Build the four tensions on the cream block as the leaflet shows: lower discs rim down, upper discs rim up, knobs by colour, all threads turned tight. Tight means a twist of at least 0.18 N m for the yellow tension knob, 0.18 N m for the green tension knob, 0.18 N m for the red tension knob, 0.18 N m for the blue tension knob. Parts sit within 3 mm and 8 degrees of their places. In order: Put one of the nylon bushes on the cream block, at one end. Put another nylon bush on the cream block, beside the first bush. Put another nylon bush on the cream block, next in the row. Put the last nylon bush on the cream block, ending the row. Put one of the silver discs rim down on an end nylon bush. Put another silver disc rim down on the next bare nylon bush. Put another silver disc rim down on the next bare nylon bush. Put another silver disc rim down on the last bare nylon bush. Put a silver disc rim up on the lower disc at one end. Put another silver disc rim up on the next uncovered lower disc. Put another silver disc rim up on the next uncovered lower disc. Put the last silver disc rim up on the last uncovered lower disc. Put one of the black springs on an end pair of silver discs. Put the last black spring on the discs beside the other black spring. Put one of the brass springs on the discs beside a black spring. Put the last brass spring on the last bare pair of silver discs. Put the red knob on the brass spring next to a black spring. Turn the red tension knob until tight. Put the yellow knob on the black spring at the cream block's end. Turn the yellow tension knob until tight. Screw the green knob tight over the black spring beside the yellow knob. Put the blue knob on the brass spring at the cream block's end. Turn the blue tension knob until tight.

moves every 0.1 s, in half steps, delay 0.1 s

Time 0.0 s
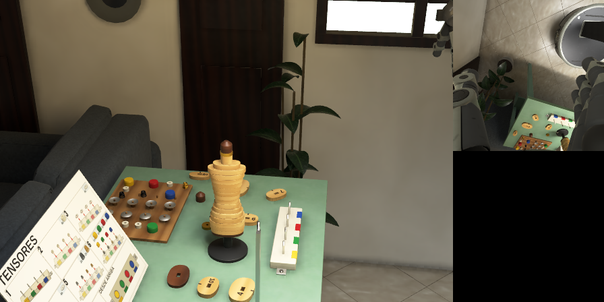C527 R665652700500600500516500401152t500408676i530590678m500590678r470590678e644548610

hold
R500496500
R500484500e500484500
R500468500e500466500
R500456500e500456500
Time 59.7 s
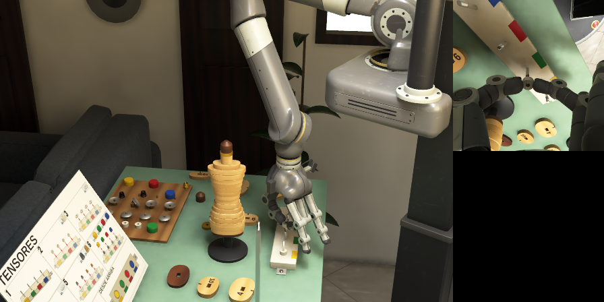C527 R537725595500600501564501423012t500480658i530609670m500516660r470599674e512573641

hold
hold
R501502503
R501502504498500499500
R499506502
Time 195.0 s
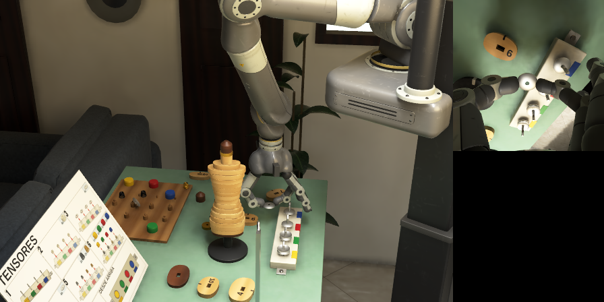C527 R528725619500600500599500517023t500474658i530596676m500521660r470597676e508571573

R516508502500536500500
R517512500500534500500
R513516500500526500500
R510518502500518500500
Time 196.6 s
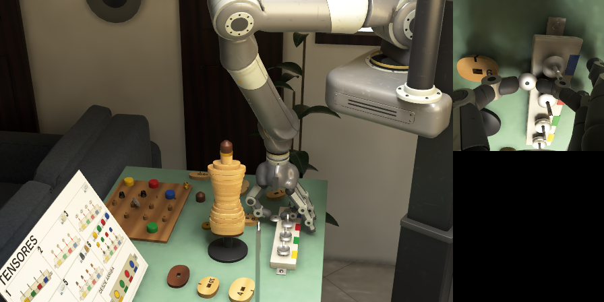C527 R532736620500600500599500484023t500474658i530596676m500521660r470597676e505582578

hold
Rt500502499m500497499
Rt500499500m500499500
Rt500498500m500502500
Rt500497500m500503500
Rt500495500i500504498m500507500r500503498
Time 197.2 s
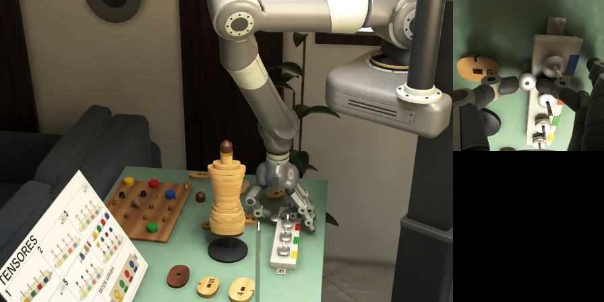C527 R532736620500600500599500484024t500474658i530596676m500521660r470597676e505582578

Ri500515491m500507500r500515491
Ri500517490m500505500r500520487
Rt500499500i500516490r500519488
Ri500515489r500514490
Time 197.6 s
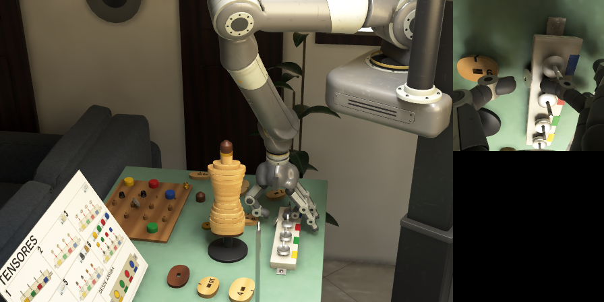C527 R532736620500600500599500484035t500469658i530607670m500528660r470608669e505582578

Ri500511491r500509493
Ri500508493r500505496
Ri500505496r500503497
hold
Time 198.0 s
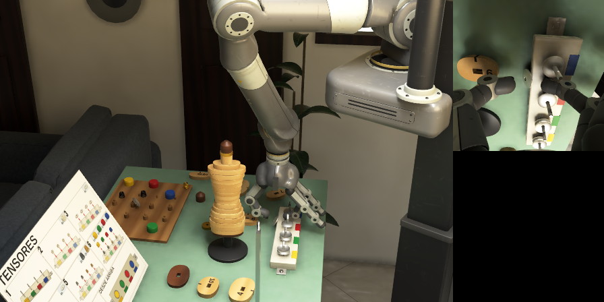C527 R532736620500600500599500484036t500469658i530622659m500528660r470623659e505582578

hold
R496500501
R491500501502500501500
R487500502
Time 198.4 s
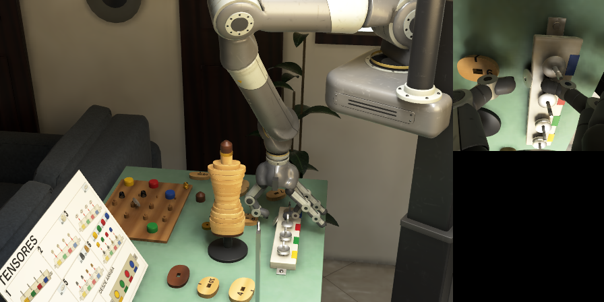C527 R532736620500600500599500484036t500469658i530625657m500528660r470624657e505581578

R487498502
R487498502
R489500502
R489500502
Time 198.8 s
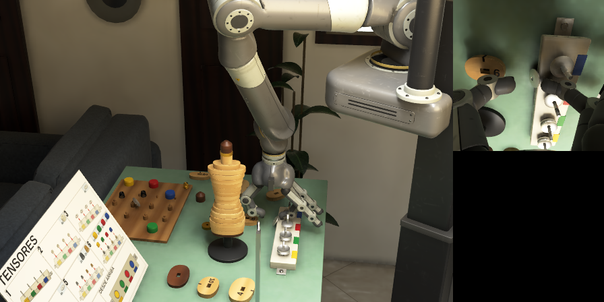C527 R529736621500600501599500484036t500469658i530625657m500528660r470624657e505580579

R489500500
R489500500
R489498502
R487498502
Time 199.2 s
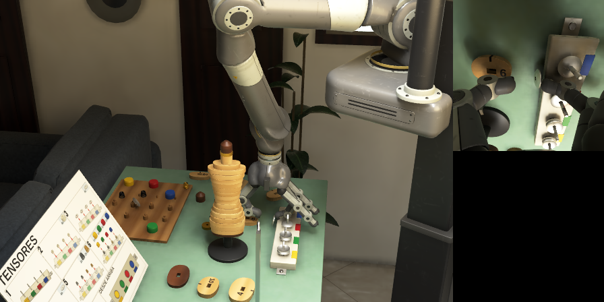C527 R527736621500600501599500484036t500469658i530625657m500528660r470624657e505579580

R487500502
hold
hold
hold
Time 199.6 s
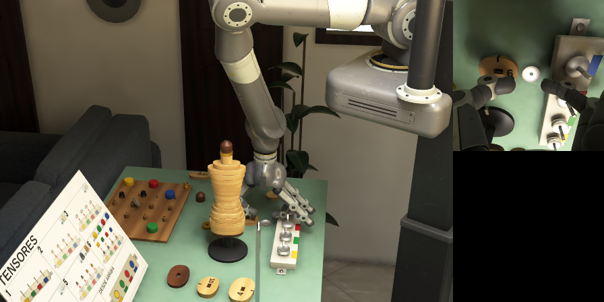C527 R524736621500600501599500484036t500469658i530625657m500528660r470624657e505578582

R500492500
R500484500
R502480501
R502484501
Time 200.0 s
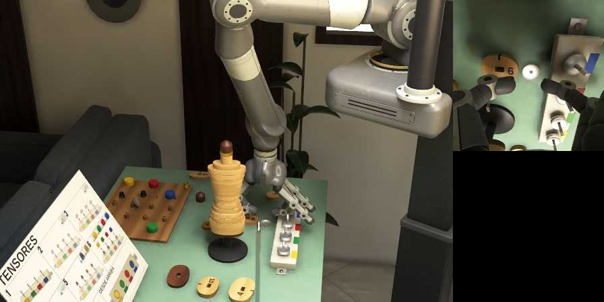C527 R524733621500600501599500484036t500469658i530625657m500528660r470624657e505576582

R500490500
hold
hold
hold
R500486500497498501500
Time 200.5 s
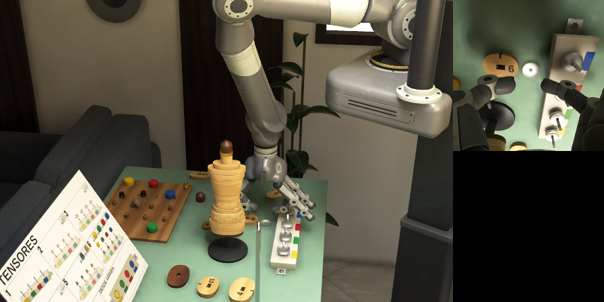C527 R524731621500600501599500484036t500469658i530625657m500528660r470625657e505573582

R500470500497496501500
R501470503498488499500
R502480505500478500500
R502492507500470500500
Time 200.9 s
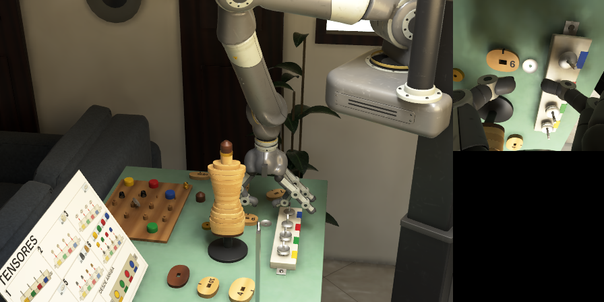C527 R525726621500600499600500491036t500469658i530625657m500528660r470625657e506568583

R504500506500466500500
R504502506500464500500
R504504506500466500500
R504506506500466500500
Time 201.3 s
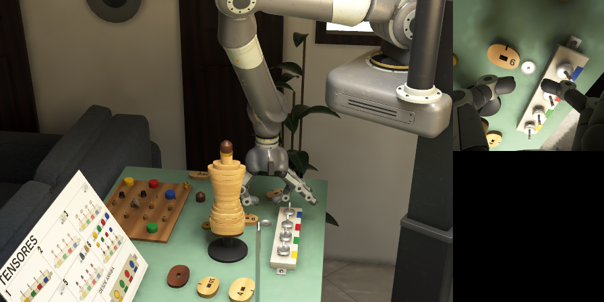C527 R525726623500600499599500517036t500469658i530625657m500528660r470625657e507570579

R504508506500464500500
R506506506500464500500
R508504507502466501500
R507504505501466503500
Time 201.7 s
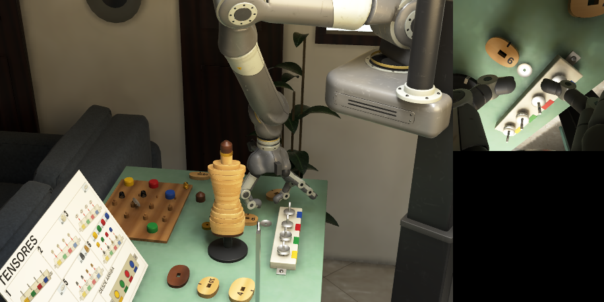C527 R527727624500600500590500543036t500469658i530625657m500528660r470625657e507575575

R507504505500466500500
R507502505500466500500
R507502505500466500500
R508504503500464500500
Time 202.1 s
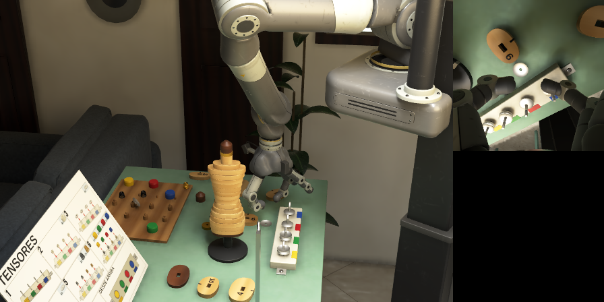C527 R528728625500600500575500566036t500469658i530625657m500528660r470625657e507579571

R504504499500464500500
R503502499500466500500
R499504496500466500500e509522474
R496504494500466500500
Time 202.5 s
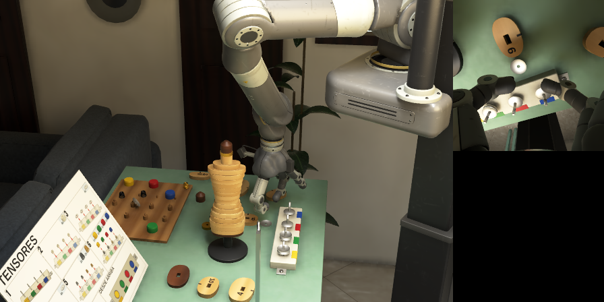C527 R529729625500600500554500584036t500469658i530625657m500528660r470625657e508583567

R491504490499466502500
R489508490499468502500
R490512488500472500500
R491518490500480500500
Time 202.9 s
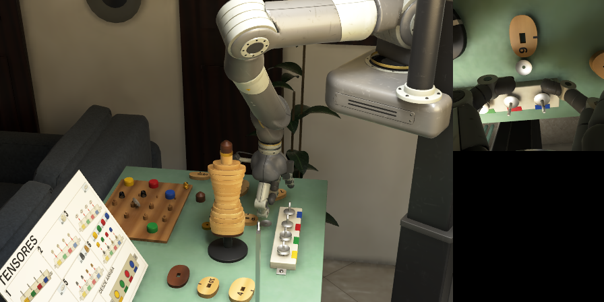C527 R527730623500600499531501595036t500469658i530625657m500528660r470625657e510587561

R494520494500486500500
R497514497
hold
hold
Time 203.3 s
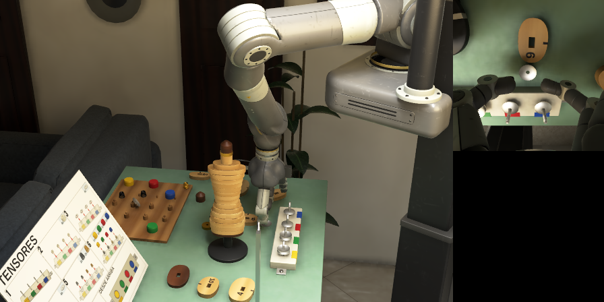C527 R526734622500600499522501597036t500469658i530625657m500528660r470625657e511590559

hold
R499516502502500501500
R499532502
R500538500
R500534500
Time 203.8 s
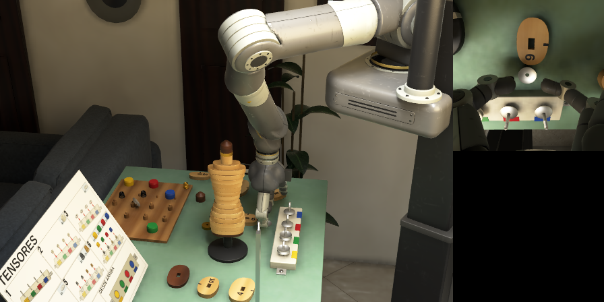C527 R526737622500600500522500597036t500469658i530625657m500528660r470625657e511594558

R500522500
hold
hold
Rt500505501m500496501
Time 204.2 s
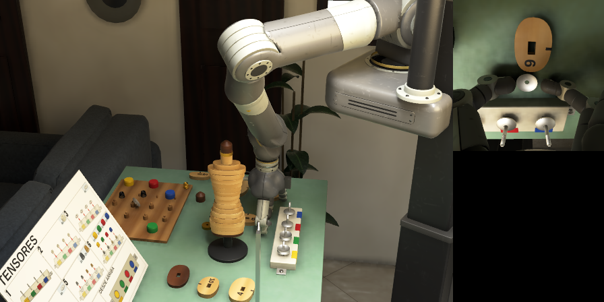C527 R525742622500600500523500597035t500469658i530625657m500528659r470625657e511598559

hold
Rt500505500
Rm500495500
Rt500503500m500495500
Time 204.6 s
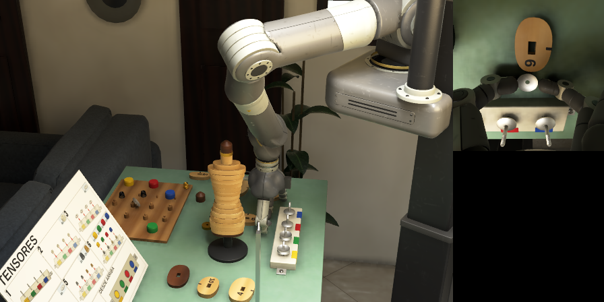C527 R525742622500600500523500597028t500473658i530625657m500525660r470625657e511598559

hold
Rt500498500m500500501
Rt500500499i500498501m500497499r500497502
Rt500501499i500495505m500496498r500493506
Rt500503499i500493506m500495498r500493506
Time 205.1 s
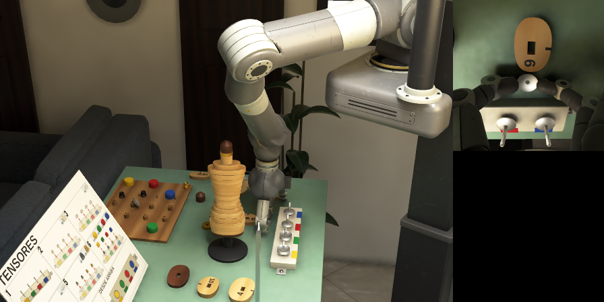C527 R526742622500600500523500597024t500474657i530623658m500522659r470623658e511598559

Ri500492506m500496499r500492506
Ri500492506r500492506
Ri500492506r500492506
Ri500492506r500492506
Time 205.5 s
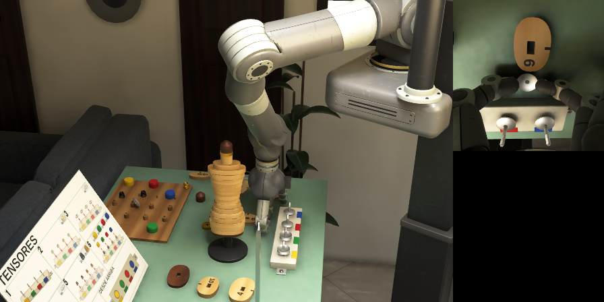C527 R526742622500600501523499597022t500474657i530617663m500520659r470617663e511598558

hold
R499500497i500492506m500496499r500492505
R499492496
R499480497t500503500i500493505m500495499r500492505
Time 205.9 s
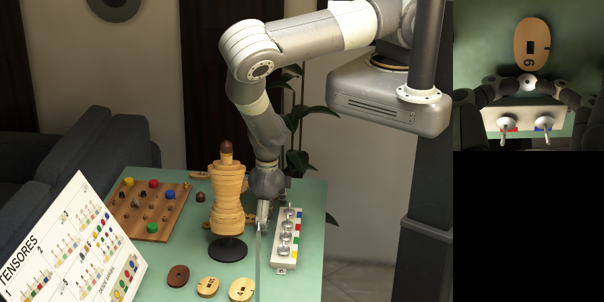C527 R526741622500600502523498597021t500475657i530614666m500520659r470613666e512598558

R500466500t500504499i500494504r500492505
R502454501498502499500i500495503r500492505
R504444499498504499500i500496503m500495498r500492505
R509446499500510500500i500496502r500492504
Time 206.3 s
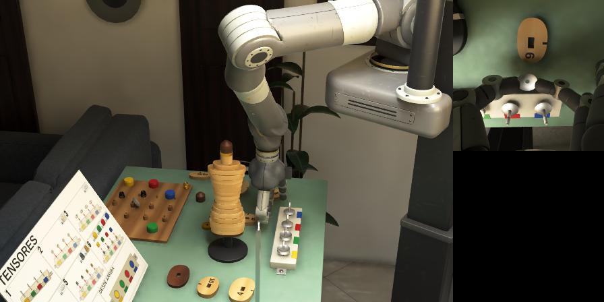C527 R526733622500600501524500597021t500475658i530606671m500520660r470604672e512591558

R517462500500520500500m500494497r500492504
R522478497500528500500i500500499
R525488496498534499500i500498501
R525492494498536499500i500495502
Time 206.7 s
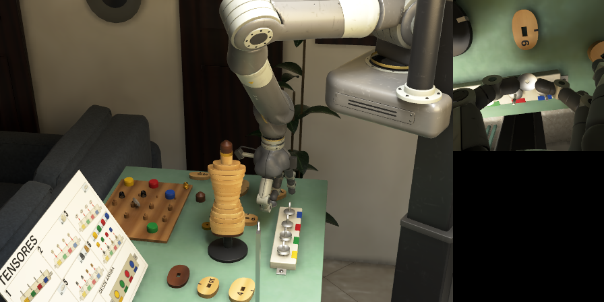C527 R529725621500600501540500592021t500475658i530604672m500520660r470596676e512581559

R522494491500536500500e500488500
R517494489500536500500e503492499
R516494486500536500500i500495502e501486504
R514496486500536500500
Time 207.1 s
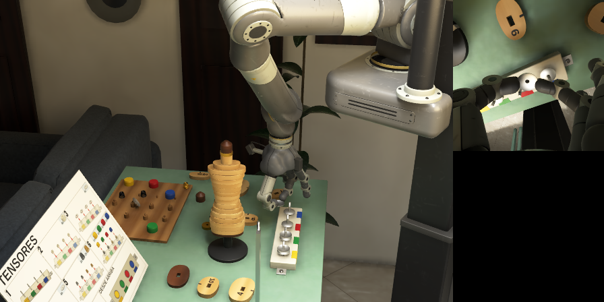C527 R534724619500600500564500577021t500475658i530598675m500520660r470595676e512579560

R511496487500536500500
R510494484500534500500
R510494484500534500500
R510494484500536500500
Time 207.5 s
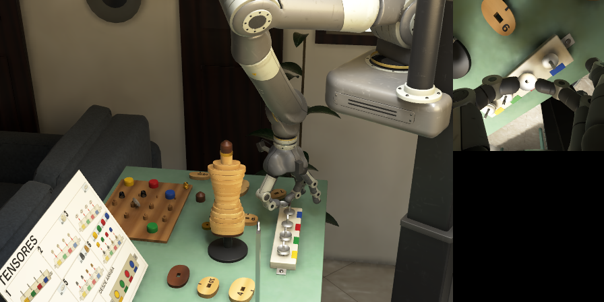C527 R537723616499600501583500556021t500475658i530595676m500520660r470595676e512575562

R510494484498536499500
R510498484498534499500
R509502486500532500500
R506506489500526500500
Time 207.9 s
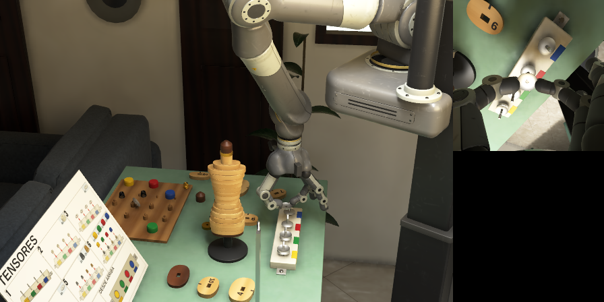C527 R539722612500600500595500532021t500475658i530595676m500520660r470595676e512571564

R505514493500518500500
R503516497500510500500
hold
hold
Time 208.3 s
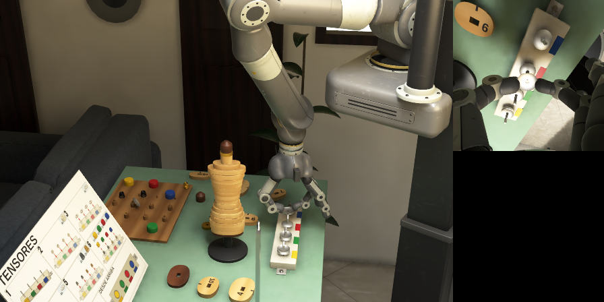C527 R540725611500600500598500520021t500475658i530595676m500520660r470595676e511573565

R500500500500500500500
hold
R500502500
R502506501
R502508501
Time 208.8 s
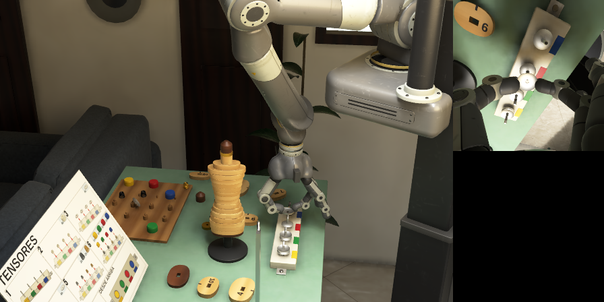C527 R540725611500600500598500520021t500475658i530595676m500520660r470595676e511573565

R500510500
R500510500
R500510500
R500510500
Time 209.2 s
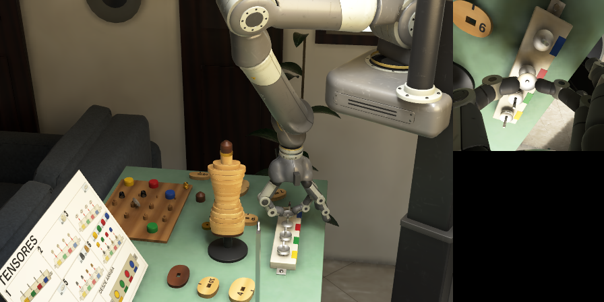C527 R540727611500600500598500520021t500475658i530595676m500520660r470595676e510575565

R500512500
R500512500
R500510500
R500510500
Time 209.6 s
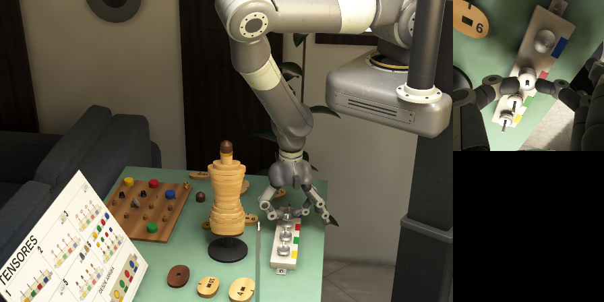C527 R540730611500600500598500520021t500475658i530595676m500520660r470595676e510578564

R500510500
R500510500
R500512500
R500508500
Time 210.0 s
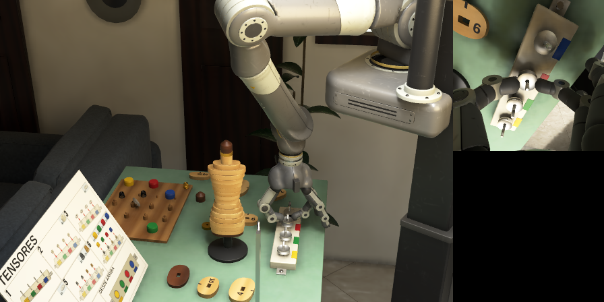C527 R540732611500600500598500520021t500475658i530595676m500520660r470595676e510581564

hold
hold
Rt500502500m500497499
Rt500501500m500499500
Rt500498500m500502500
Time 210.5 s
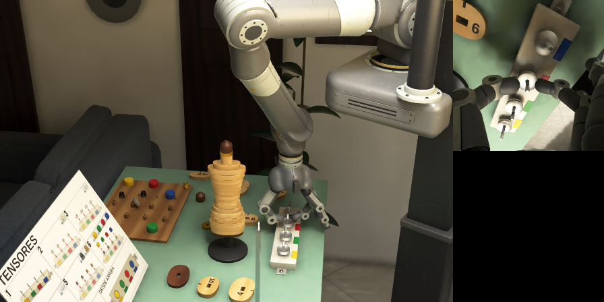C527 R540733611500600500598500520021t500475658i530595676m500520660r470595676e509582564

Rt500497500m500503500
Rt500495500m500505500
Rt500494500i500511494m500508500r500511494
Rt500496500i500517491r500517491
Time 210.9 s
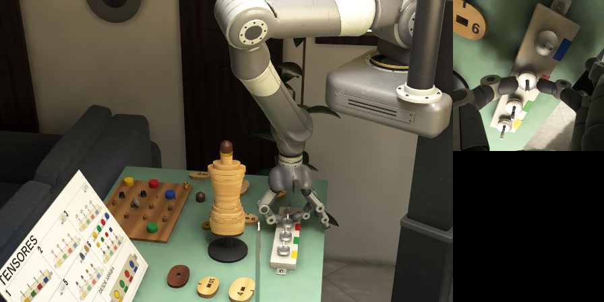C527 R540733611500600500598500520027t500472658i530595676m500523660r470595676e509582564

Ri500517491r500517490
Ri500519488r500516489
Ri500514490r500514489
Ri500511491r500511491
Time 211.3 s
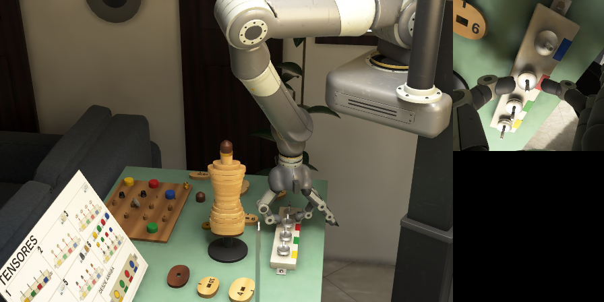C527 R540733611500600500598500520036t500469658i530616664m500529660r470615665e509582564

Rr500507494
hold
Ri500504496r500502499
R500492500
R502478501
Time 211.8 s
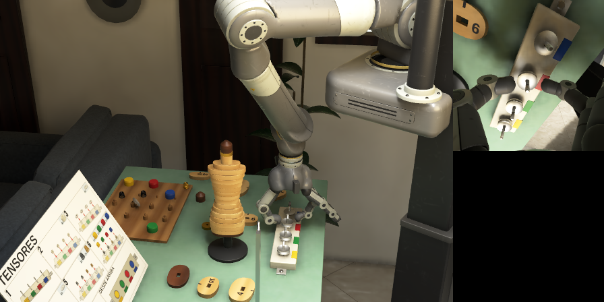C527 R540733611500600500598500520036t500469658i530621660m500529660r470624657e509582564

R496464505500498500500
R487456512500494500500
R472464526498486499500
R456482539499476497500
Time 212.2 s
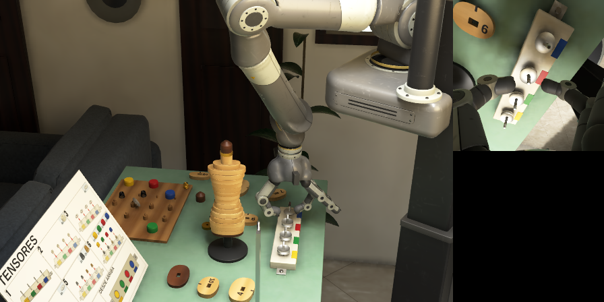C527 R538726612499600500598501522036t500469658i530622660m500529660r470625657e510574566

R444496548501468498500
R437506550500466500500
R434510548500466500500
R433510544500466500500
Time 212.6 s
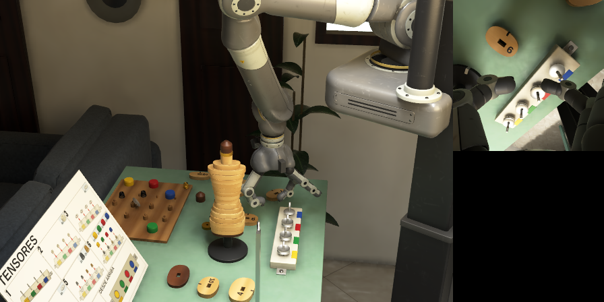C527 R527724622500600500590500543036t500469658i530622660m500529660r470625657e508570575

R430510541500466500500
R430508534500466500500
R428506529499466502500
R425504524501466503500e496510511
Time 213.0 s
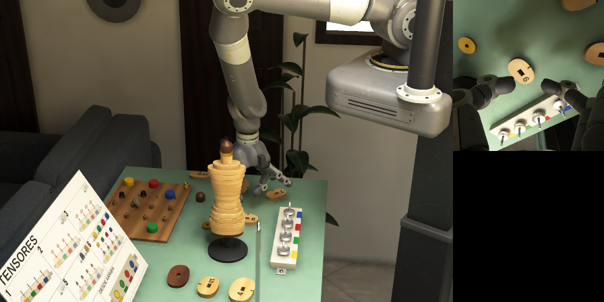C527 R511726631501600500575500566036t500469658i530622660m500529660r470625657e506570584

R423502519502466501500e497512503
R422502516500466500500e496514505
R420500516500466500500
R420500516500466500500
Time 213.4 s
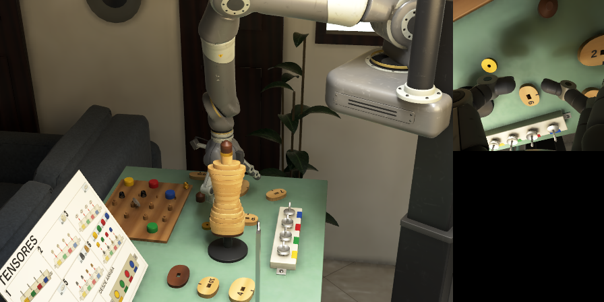C527 R494727635500600500555500583036t500469658i530622660m500529660r470625657e505573586

R419498513499466502500
R418498511499466502500
R418500511499466502500
R418500511499466502500
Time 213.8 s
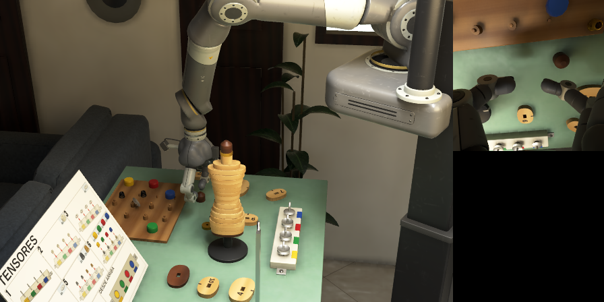C527 R476727638501600500531500595036t500469658i530622660m500529660r470625657e504577588

R418498511502466501500e494538506
R416498510502466501500e493540512
R416500508499464502500e495538519
R417500513499466502500
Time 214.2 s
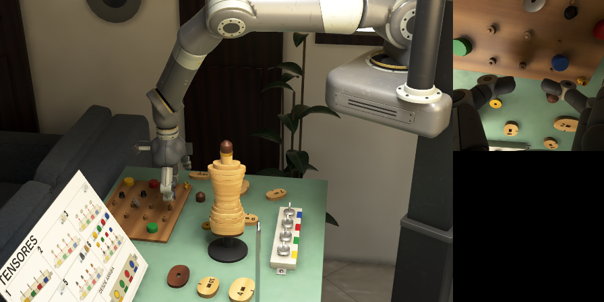C527 R457727641501600500504500600036t500469658i530622660m500529660r470625657e502585590

R419502511499468502500
R426506510499470502500
R440510508499476502500
R459516507499484502500
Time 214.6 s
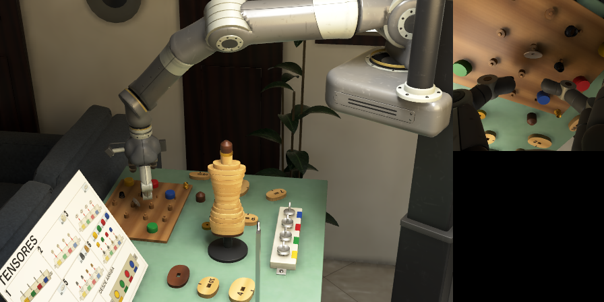C527 R440727643501600500479500598036t500469658i530622660m500529660r470625657e501596598

R478514503501490503500
hold
R498502499
R500500500
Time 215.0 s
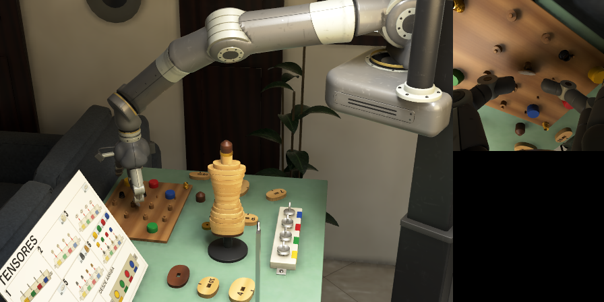C527 R434730644501600501470500595036t500469658i530622660m500529660r470625657e502603602

hold
R501508498
R501526496497502501500
R499538497
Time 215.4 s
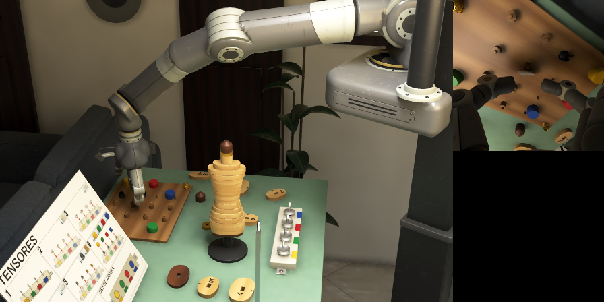C527 R434730644500600501470500596036t500469658i530622660m500529660r470625657e502603602

R498540499
R500530500
R503514499
R500502500
